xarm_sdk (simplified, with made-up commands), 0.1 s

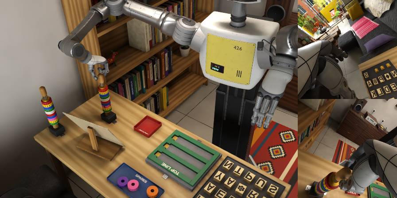R 365 -595 1110, 0 0 -100, -95 32 0, 23, tips 14 23 134, 17 78 136, 7 47 80, -11 44 71. L 500 247 1339, 0 0 -100, -100 0 0, 104, tips 9 10 133, 25 -112 135, 6 -113 135, -11 -113 131. Base. Camera 1267 375 1990, -62 -46 -63, -55 83 -7
right.set_servo_cartesian([364.5, -594.7, 1110.3, 179.9, 0.0, -108.9])
right.set_gripper_position(187)
right.move_thumb(14.1, 23.3, 133.9)
right.move_index(16.6, 77.6, 135.9)
right.move_middle(7.1, 46.9, 79.7)
right.move_ring(-10.7, 43.8, 70.9)
left.set_servo_cartesian([499.9, 246.6, 1339.0, 179.9, 0.1, -90.0])
left.set_gripper_position(850)
left.move_thumb(8.8, 9.9, 133.1)
left.move_index(24.9, -112.5, 134.8)
left.move_middle(6.5, -112.6, 135.3)
left.move_ring(-11.4, -113.2, 131.3)
base.move(0.0, 0.0, 0.0)

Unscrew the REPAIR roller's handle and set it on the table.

right.set_servo_cartesian([364.3, -595.0, 1109.4, 180.2, 0.1, -136.9])
right.move_thumb(13.9, 23.1, 134.0)
right.move_index(17.0, 77.5, 135.9)
right.move_middle(7.1, 47.0, 79.6)
right.move_ring(-10.7, 44.0, 70.7)
left.set_servo_cartesian([499.7, 246.6, 1339.1, 179.9, 0.2, -90.0])
base.move(-0.1, 0.0, 0.0)
